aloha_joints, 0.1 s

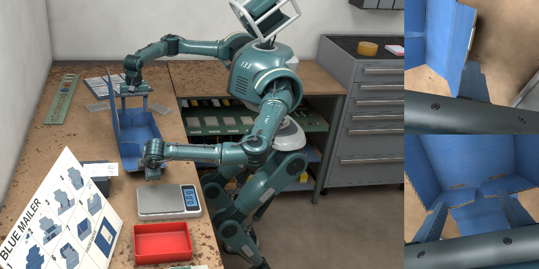R joints 88 27 -87 82 88 -92 143, 523 -116 86, 0 0 -100, 100 3 0, 76. L joints 67 56 -71 77 113 -75 16, 518 270 36, 2 -60 -80, -3 80 -60, 0. Torso joints 318. Base. Camera 691 1509 913, -24 -83 -50, -97 24 6
[1.162, 0.977, -1.235, 1.350, 1.968, -1.301, 0.278, 0.00, 1.531, 0.466, -1.510, 1.425, 1.534, -1.611, 2.502, 0.69, 0.318, 0.000, 0.000, 0.000]

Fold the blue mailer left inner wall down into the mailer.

[1.111, 0.964, -1.179, 1.335, 2.082, -1.278, 0.231, 0.00, 1.511, 0.473, -1.524, 1.437, 1.515, -1.587, 2.508, 0.69, 0.317, 0.000, 0.000, 0.000]
